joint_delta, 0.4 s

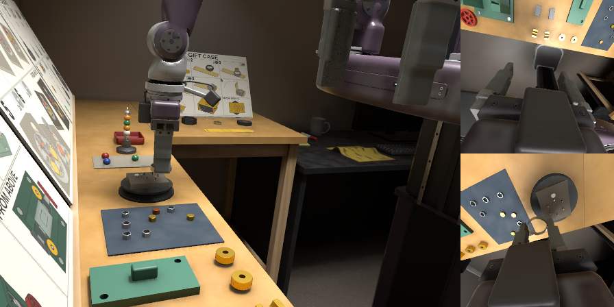R joints 0 46 24 92 2 17 7, 452 -183 79, 0 1 -100, -16 -99 -1, 40. L joints 4 5 19 120 0 36 -4, 357 210 287, 0 0 -100, 0 -100 0, 94. Torso joints 877. Base. Camera 600 475 304, -39 -88 -28, -92 37 10

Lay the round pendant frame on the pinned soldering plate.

R561542493456482508365497 L500500500500499500501500 B500500500
